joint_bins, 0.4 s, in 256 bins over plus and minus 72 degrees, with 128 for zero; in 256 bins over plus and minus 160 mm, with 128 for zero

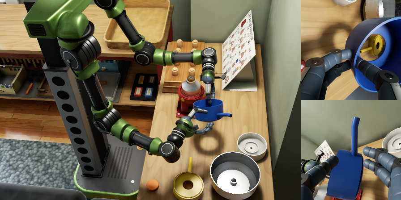R joints 27 3 95 109 -93 51, 596 -215 994, 75 64 -17, 37 -62 -69, 40, tips 0 -29 145, 12 28 146, -12 28 147. L joints -5 18 82 84 -87 87, 605 -33 917, 12 -71 -69, -18 -70 69, 0, tips 0 7 145, 12 -4 145, -12 -4 146. Torso joints 610. Base. Camera 614 -1252 2190, -17 68 -72, 98 16 -9

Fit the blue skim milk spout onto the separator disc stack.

124 130 121 130 133 126 62 128 132 128 128 124 128 128 125 128 128 128 128 128 128 128 0 128 128 128 128 128 128 128 128 128 128 128 128 128
